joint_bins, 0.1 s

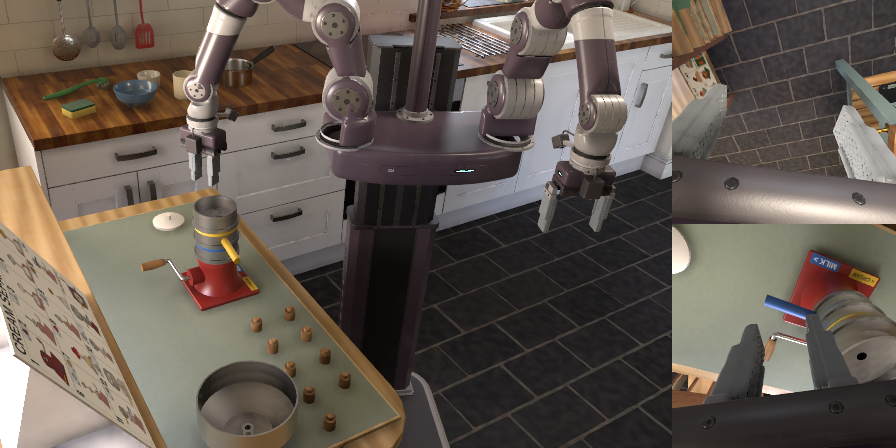R joints 101 13 39 105 2 23 -67, 5 -503 251, 1 0 -100, 58 81 1, 38. L joints 2 15 9 114 0 41 -2, 404 196 363, 0 0 -100, 0 100 0, 94. Torso joints 923. Base. Camera 1413 -425 1012, -83 14 -53, 13 99 6

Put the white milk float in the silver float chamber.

138 144 126 113 128 130 131 103 128 128 128 128 128 128 128 255 128 128 128 128
